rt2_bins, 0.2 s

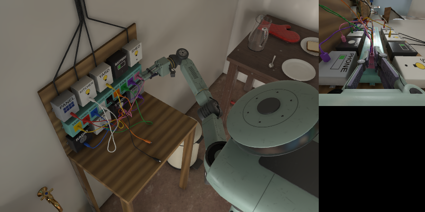R 789 -247 193, 26 97 -2, 0 2 100, 11. Base. Camera 81 568 1250, 39 -51 -77, -80 -60 0

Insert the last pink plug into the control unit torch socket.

0 131 128 128 128 129 129 255 128 128 128
